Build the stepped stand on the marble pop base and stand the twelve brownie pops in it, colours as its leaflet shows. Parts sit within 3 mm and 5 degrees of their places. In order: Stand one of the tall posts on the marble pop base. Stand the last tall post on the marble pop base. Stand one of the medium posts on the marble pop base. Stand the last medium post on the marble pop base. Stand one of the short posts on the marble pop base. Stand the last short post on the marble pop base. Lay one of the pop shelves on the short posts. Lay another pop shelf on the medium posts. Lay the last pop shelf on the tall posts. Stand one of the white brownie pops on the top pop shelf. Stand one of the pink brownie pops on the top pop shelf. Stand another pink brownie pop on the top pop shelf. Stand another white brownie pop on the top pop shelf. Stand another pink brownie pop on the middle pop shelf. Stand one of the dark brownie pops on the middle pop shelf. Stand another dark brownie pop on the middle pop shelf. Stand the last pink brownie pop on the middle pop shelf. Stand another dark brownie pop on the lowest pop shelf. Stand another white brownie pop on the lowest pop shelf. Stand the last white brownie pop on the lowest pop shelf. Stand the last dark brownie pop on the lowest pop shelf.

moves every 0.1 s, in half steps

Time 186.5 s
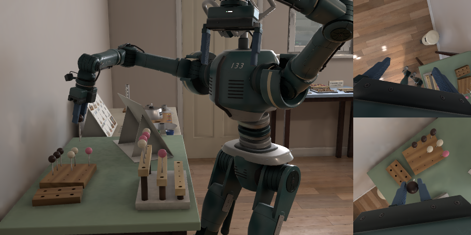C512 R411573597474596508533502594029e446518666 L529517480490598482411500547110e603492504

R604458479500516498500
R604460479500516498500e508466485
R604458477498516498500
R606458479498518498500
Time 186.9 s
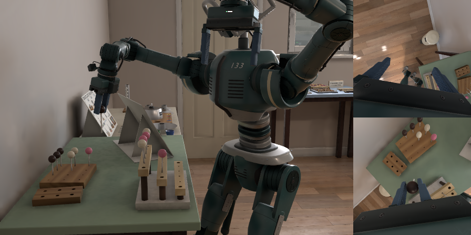C512 R432565594475596510544502590029e448512664 L529517480490598482412500547110e603491504

R604462479498518498500
R604464477500516498500
R606472477500516498500
R608484477498516498500e517466454
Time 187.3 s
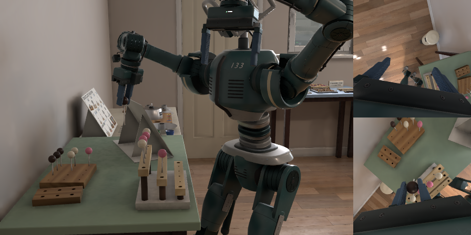C512 R451558590476596512553502585029e450505657 L529517480490598482411500547110e603491504

R604502479498516498500e517472452
R600520480498516498500e514482447
R587544482498514498500e510496447
R571564484500510498500
